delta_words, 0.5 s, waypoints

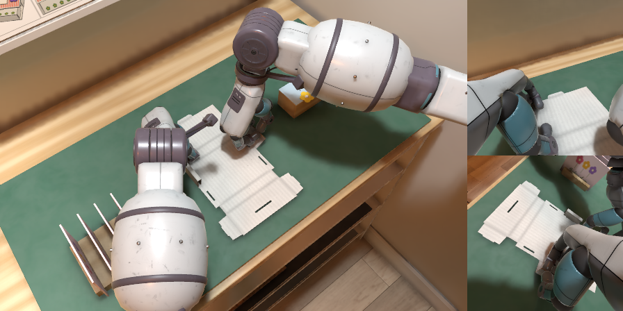R 37 746 535, 33 91 25, -73 42 -54, 0, tips 24 46 132, 28 64 135, 9 55 79. L -137 771 529, 25 94 23, 63 3 -78, 20, tips 26 -30 131, 25 -86 134, 9 -54 91. Base. Camera 1579, -2 84 54, 100 2 0

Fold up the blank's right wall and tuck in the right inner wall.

R right 2 away 2 tipaway 1 tipright 2t500497500i500502501m500499502 L left 1 down 10 cw 1 open 2t498502502i499499501m500500499 B500500500
